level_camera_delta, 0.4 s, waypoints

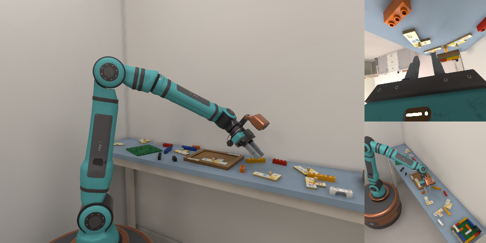R 330 289 929, 57 63 -52, 68 0 74, 30. Camera 373, 0 15 99, 100 0 0

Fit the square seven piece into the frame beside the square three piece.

R619502439499555500500
